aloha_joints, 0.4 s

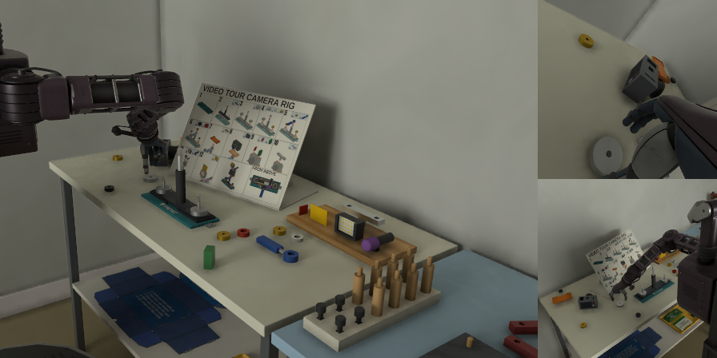R joints 90 9 -117 93 -128 39 -117, 493 118 45, 0 -1 -100, 71 71 0, 60, tips 12 3 105, 20 76 105, 5 75 105, -8 34 56, -18 33 50. Torso joints 583. Base. Camera -287 -1436 636, 59 74 -34, 79 -61 3
[1.572, 0.164, -2.036, 1.624, -2.241, 0.689, -2.042, 0.74, 0.012, 0.003, 0.105, 0.020, 0.076, 0.105, 0.005, 0.075, 0.105, -0.008, 0.034, 0.056, -0.018, 0.033, 0.050, 0.583, 0.000, 0.000, 0.000]

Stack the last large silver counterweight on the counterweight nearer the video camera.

[1.566, 0.167, -2.037, 1.620, -2.250, 0.681, -2.044, 0.74, 0.012, 0.004, 0.105, 0.020, 0.075, 0.105, 0.005, 0.075, 0.105, -0.008, 0.034, 0.056, -0.017, 0.033, 0.050, 0.583, 0.000, 0.000, 0.000]
